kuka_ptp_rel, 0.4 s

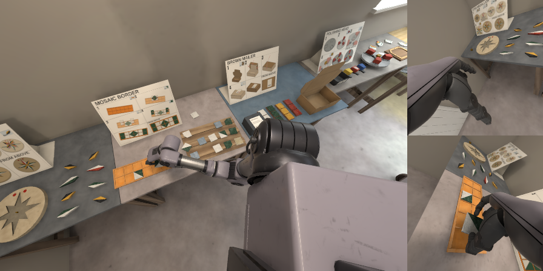R joints -2 4 104 13 -66 -14, 470 -268 64, 0 -1 -100, 97 24 0, 26, tips 15 18 109, 23 73 110, 5 45 63, -12 42 56, -28 40 51. L joints 27 -1 109 -1 -99 0, 563 267 289, 0 0 -100, -100 0 0, 72, tips 15 12 123, 26 -105 125, 5 -44 74, -11 -40 66, -27 -38 60. Torso joints 573. Base. Head -78 61. Camera 173 -64 848, 10 -47 -88, -98 -20 0

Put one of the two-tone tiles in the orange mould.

R: PTP_REL {A1 11.01, A2 -4.43, A3 -16.17, A4 2.24, A5 2.84, A6 -12.03}
R: GRIP(11.2)
L: PTP_REL {A1 -0.07, A2 -0.01, A3 0.08, A4 -0.01, A5 -0.04, A6 0.00}
